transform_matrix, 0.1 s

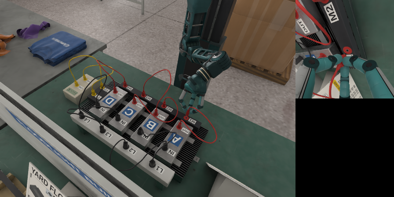R 365 155 135, 41 9 -91, -60 78 -19, 4, tips 0 -14 151, 3 2 151, -12 7 151. Base. Camera 902 279 769, -57 -36 -74, -56 83 3
matrix: -0.691 -0.596 0.408 0.365 -0.619 0.780 0.092 0.155 -0.373 -0.189 -0.909 0.135; gripper: 0.004; thumb: 0.000 -0.014 0.151; index: 0.003 0.002 0.151; middle: -0.012 0.007 0.151
base: 0.000 0.000 0.000

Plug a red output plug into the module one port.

matrix: -0.692 -0.596 0.407 0.365 -0.619 0.780 0.092 0.155 -0.373 -0.188 -0.909 0.134; gripper: 0.000; thumb: -0.001 -0.004 0.146; index: 0.000 0.000 0.149; middle: -0.001 -0.005 0.143
